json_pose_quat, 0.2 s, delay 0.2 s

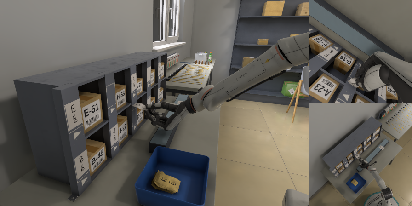R 760 -91 144, 98 17 11, 11 0 -99, 0, tips 22 55 177, 34 73 178, 9 74 178, -14 57 91, -30 55 83. Base. Camera 326 580 485, 48 -80 -36, -85 -52 1
{"arm": {"position": [0.760, -0.091, 0.144], "rotation": [0.567, -0.514, 0.425, -0.484], "gripper": 0.000, "thumb": [0.022, 0.055, 0.177], "index": [0.034, 0.073, 0.178], "middle": [0.009, 0.074, 0.178], "ring": [-0.014, 0.057, 0.091], "little": [-0.030, 0.055, 0.083]}, "base": [0.000, 0.000, 0.000]}

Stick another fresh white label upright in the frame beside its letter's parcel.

{"arm": {"position": [0.765, -0.091, 0.134], "rotation": [0.526, -0.557, 0.459, -0.450], "thumb": [0.022, 0.056, 0.177], "index": [0.033, 0.073, 0.178], "middle": [0.009, 0.073, 0.178], "little": [-0.029, 0.055, 0.083]}}
